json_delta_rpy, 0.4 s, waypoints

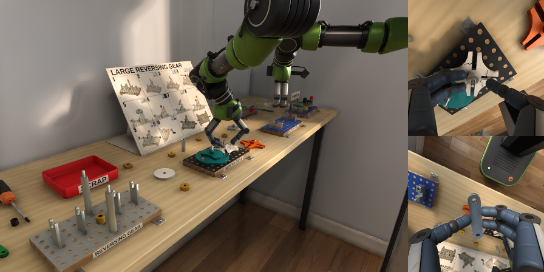R 330 -201 954, 0 0 -100, -48 88 0, 14, tips 0 -15 128, 12 15 130, -12 15 130. L 420 -34 843, 0 0 -100, -72 -69 0, 30, tips 0 24 129, 12 -23 130, -12 -23 130. Base. Camera -19 660 1177, 57 -75 -35, -79 -61 2

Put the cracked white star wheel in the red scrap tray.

{"right": {"position": {"x": -0.2, "y": 0.1, "z": -0.5}, "rotation": {"roll": -0.1, "pitch": 0.1, "yaw": 0.1}, "grip": 0.00, "thumb": {"thumb_x": 0.0, "thumb_y": 4.6, "thumb_z": -2.4}, "index": {"index_x": 0.0, "index_y": -4.2, "index_z": -1.7}, "middle": {"middle_x": 0.0, "middle_y": -4.3, "middle_z": -1.7}}, "left": {"position": {"x": 0.5, "y": -0.1, "z": -2.7}, "rotation": {"roll": 0.1, "pitch": 0.1, "yaw": 0.1}, "thumb": {"thumb_x": 0.0, "thumb_y": -0.8, "thumb_z": 0.0}, "index": {"index_x": 0.0, "index_y": 0.4, "index_z": -0.1}, "middle": {"middle_x": 0.0, "middle_y": 0.0, "middle_z": -0.1}}, "base": {"forward": 0.0, "left": -0.1, "turn_left": 0.0}}
